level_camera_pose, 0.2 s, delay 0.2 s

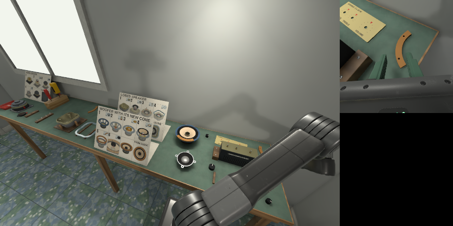R 632 694 509, -23 65 73, 95 0 30, 38. Base. Camera 758, 0 59 81, 100 0 0
R658673377477565573595500530038 B500500500

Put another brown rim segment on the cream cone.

R657675380
